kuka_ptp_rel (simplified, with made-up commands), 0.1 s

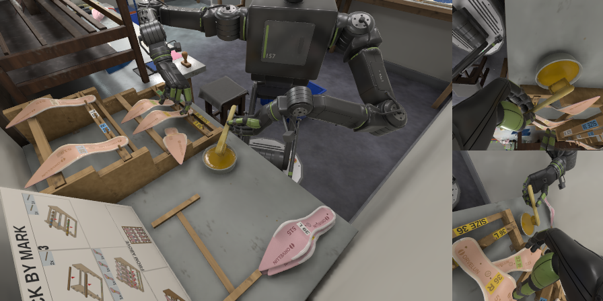R joints 78 96 -71 128 104 -56 -51, 374 -329 932, 37 -17 -91, 29 95 -6, 77, tips 10 -7 124, 21 86 125, 4 85 125, -10 40 66, -22 39 60. L joints 60 23 -66 109 -96 60 -2, 395 -131 906, 11 -99 -6, 28 -3 96, 4, tips 14 -38 124, 21 -55 122, 4 -59 125, -12 -55 120, -28 -65 110. Torso joints 329. Base. Camera 924 -16 1387, -65 -16 -75, -23 97 -1

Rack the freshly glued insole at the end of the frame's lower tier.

R: PTP_REL {A1 -0.11, A2 -1.83, A3 0.12, A4 -2.60, A5 2.78, A6 -2.03, A7 -4.89}
R: GRIP(77.2)
L: GRIP(0.0)
